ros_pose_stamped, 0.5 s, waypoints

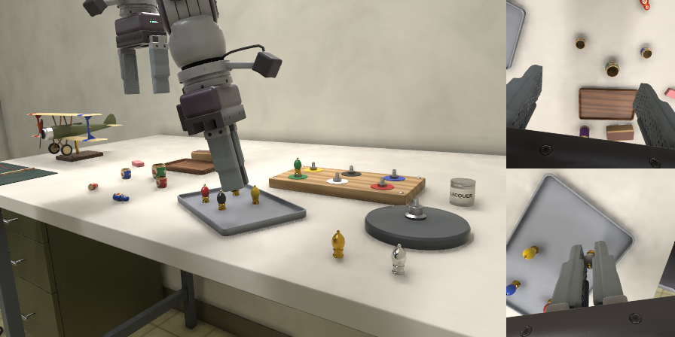R 443 -43 62, 12 -17 -98, -87 -50 -2, 11. L 484 235 188, 0 0 -100, 0 100 0, 94. Camera 103 -427 188, 68 70 -21, 71 -71 -4
right_pose: {position: {x: 0.4427, y: -0.0429, z: 0.0623}, orientation: {x: 0.861, y: -0.498, z: 0.095, w: 0.046}}
right_gripper: {position: 0.0115}
left_pose: {position: {x: 0.4845, y: 0.2346, z: 0.1885}, orientation: {x: 0.000, y: -1.000, z: 0.000, w: 0.001}}
left_gripper: {position: 0.0940}

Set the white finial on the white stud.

right_pose: {position: {x: 0.5119, y: -0.0511, z: 0.0890}, orientation: {x: 0.936, y: -0.334, z: 0.104, w: 0.031}}
right_gripper: {position: 0.0002}
left_pose: {position: {x: 0.4850, y: 0.2344, z: 0.1883}, orientation: {x: 0.000, y: -1.000, z: 0.000, w: 0.001}}
